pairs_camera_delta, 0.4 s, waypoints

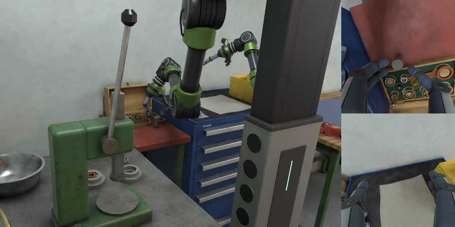R 255 -285 1782, -34 36 87, 91 -8 40, 126, tips 0 -75 146, 12 74 147, -12 74 147. L -72 -4 1563, -1 94 34, -97 7 -21, 41, tips 0 30 145, 12 -28 147, -12 -29 147. Base. Camera 1489, 6 -94 -33

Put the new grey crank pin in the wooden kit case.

R: position x=+0 y=+0 z=+0 rotation rx=+0.1 ry=+0.0 rz=+0.0 index index_x=+0 index_y=+0 index_z=+0 middle middle_x=+0 middle_y=+0 middle_z=+0 | L: position x=+0 y=+27 z=+9 grip=+1 thumb thumb_x=+0 thumb_y=+0 thumb_z=+0 index index_x=+0 index_y=+0 index_z=+0 middle middle_x=+0 middle_y=+0 middle_z=+0 | base forward=+0 left=+0 turn_left=+0.0
